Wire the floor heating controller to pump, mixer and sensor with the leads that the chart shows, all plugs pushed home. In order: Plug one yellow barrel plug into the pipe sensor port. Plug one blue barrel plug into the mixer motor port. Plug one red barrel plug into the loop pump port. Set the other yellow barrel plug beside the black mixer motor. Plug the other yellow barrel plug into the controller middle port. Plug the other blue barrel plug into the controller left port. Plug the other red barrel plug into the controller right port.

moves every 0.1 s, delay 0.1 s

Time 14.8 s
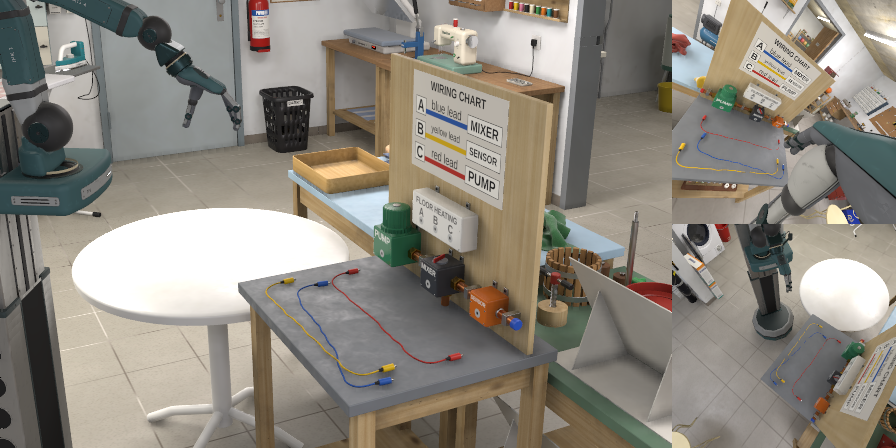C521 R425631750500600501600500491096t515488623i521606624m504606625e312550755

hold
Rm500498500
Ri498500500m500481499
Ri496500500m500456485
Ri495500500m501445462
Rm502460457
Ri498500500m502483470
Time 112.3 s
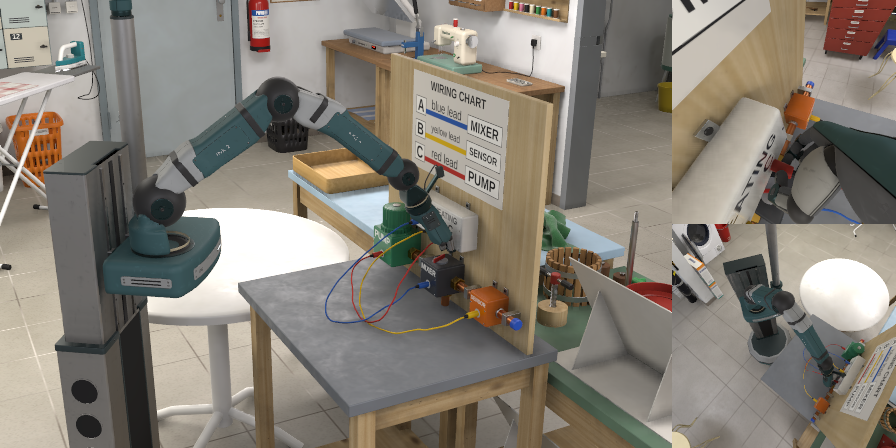C521 R564712766524567570542558430002t518535606i519559608m506545562e465612728

Rt500497501i500504500
Rt499493500i499508499m500499502
Rt498489500i498511499m500499506
Rt499492500i499507499m500500507
Rt499497500m500500506
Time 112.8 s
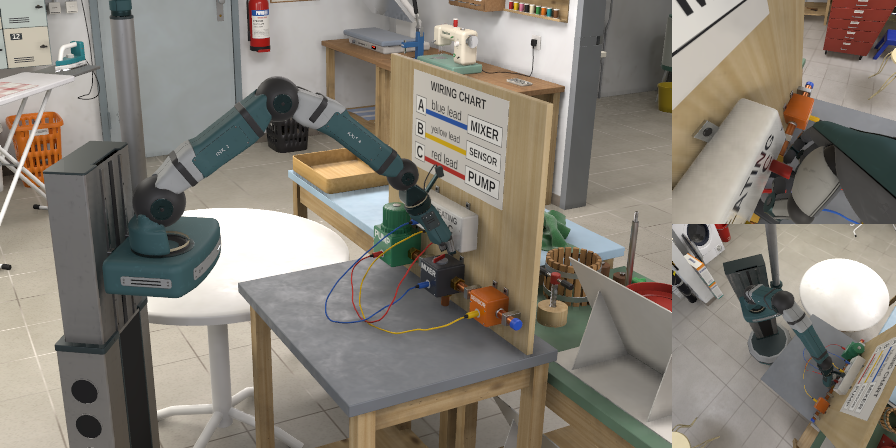C521 R563711766524567570542558430018t517524606i517570608m506544567e465612728

Rm500500506
Rt500501500i500499500
R500499499m500500503
R500496496m500500502
R500492492500501500500
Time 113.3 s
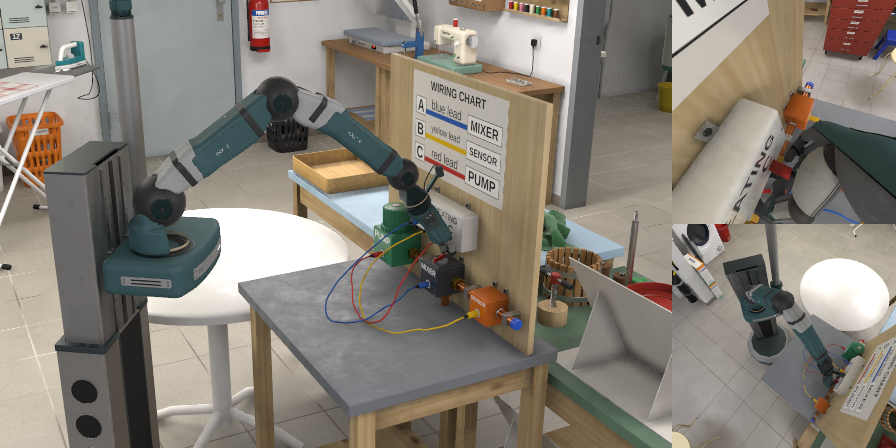C521 R563711766524567570542557430017t517524606i517569607m506544574e465611727

R499487487500502500500
R497482483500503501500t499494500i499506500
R492476481499502502500
R482473486498500504500
R468474499496496509500
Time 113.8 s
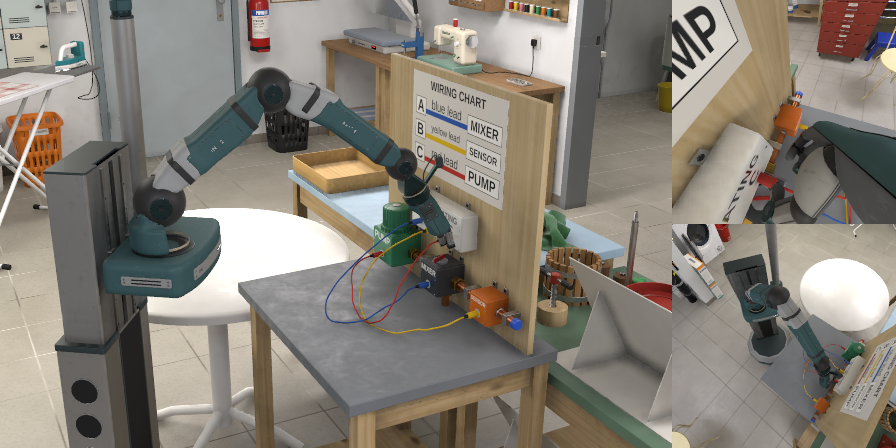C521 R559701758524569568538558428025t516519606i516575607m506544574e459603723

R459477513495492512500
R455482523494490514500
R457487526494489513500
R464490523495490511500
R471492518497493507500
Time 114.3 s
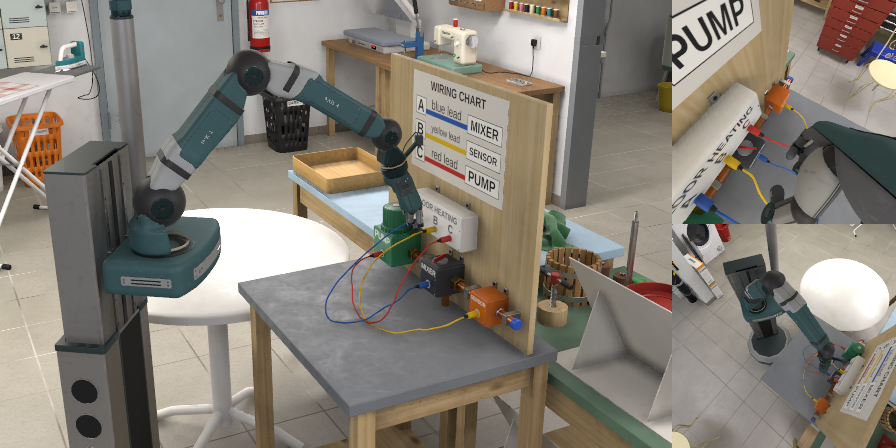C521 R537692767499577564537559429026t516518606i516575607m506544574e449596726

R479493512498495504500
R486494506
R493496502
R497498501
hold
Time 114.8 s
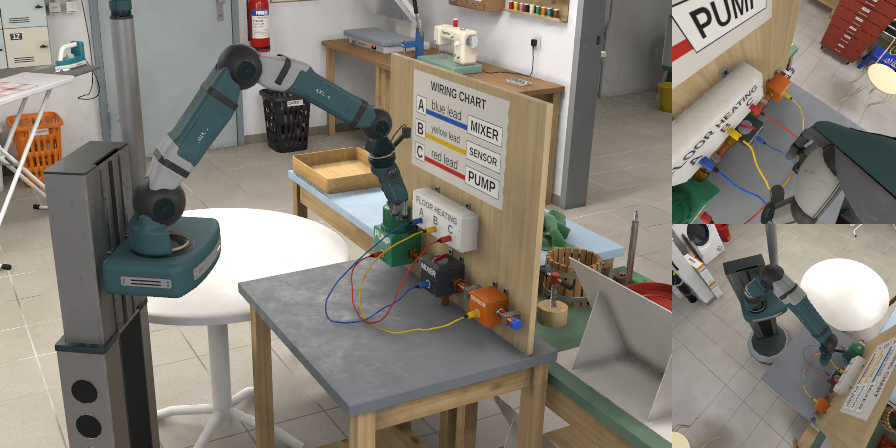C521 R531689770493578562539560429026t516518606i516575607m506544574e446594726

hold
hold
hold
hold
hold
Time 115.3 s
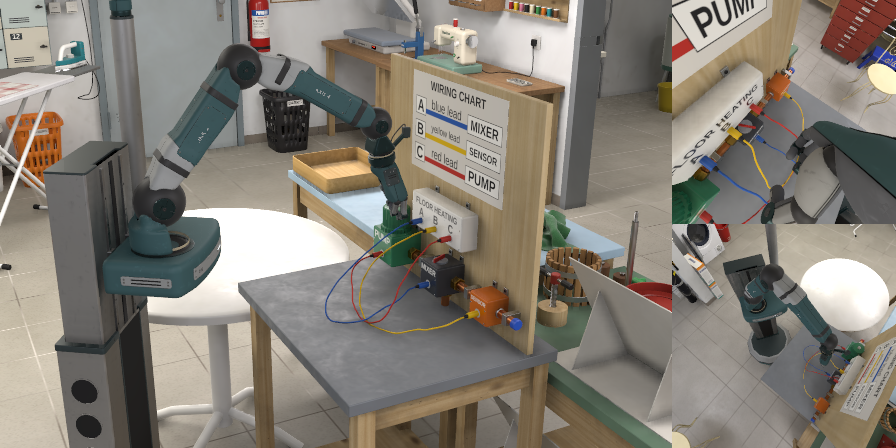C521 R531689770493578562538560429026t516518606i516575607m506544574e446594726

hold
hold
hold
hold
hold
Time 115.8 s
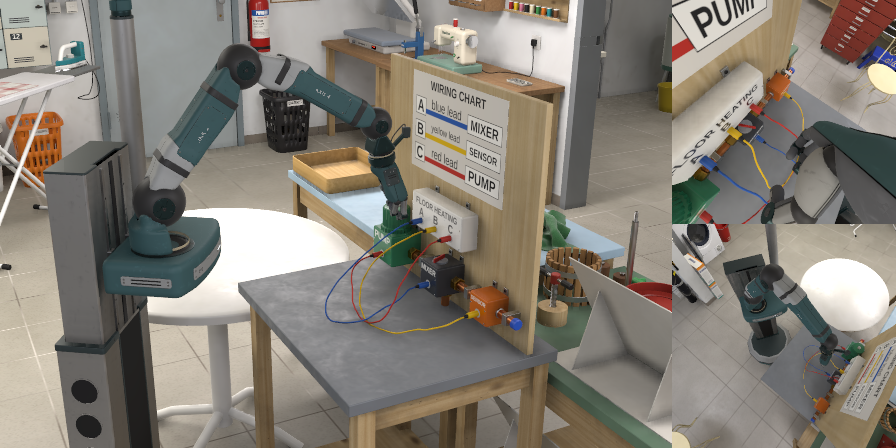C521 R531689770493578562538560429026t516518606i516575607m506544574e446594726

done
